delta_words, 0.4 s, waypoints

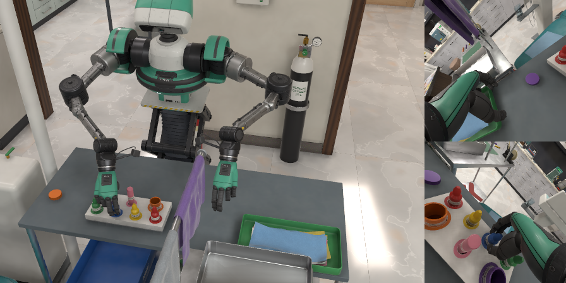R -329 1062 1057, 1 100 0, 10 0 -100, 23, tips 15 26 124, 24 64 126, 6 63 126, -10 42 56, -22 42 51. L 34 986 1023, 1 100 -1, 20 1 98, 61, tips 15 -9 125, 23 -85 126, 6 -85 126, -10 -40 66, -21 -39 59. Base. Camera 1115, 0 59 81, 100 -1 0

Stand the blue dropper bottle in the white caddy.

R down 2 tipaway 0 open 11t500495500i500508500m500508500r500498502l501498502 L right 0 open 1t500500500i500501500m500500500r500500500l500500499 B500500500
